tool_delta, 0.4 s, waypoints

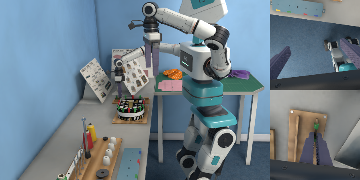R -147 746 1980, 0 100 0, 10 0 99, 7. L 63 327 1197, 0 100 0, -18 0 98, 128. Base. Camera 790, -1 34 94, 100 4 0

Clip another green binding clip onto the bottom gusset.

R499497471500500486493 B500500500
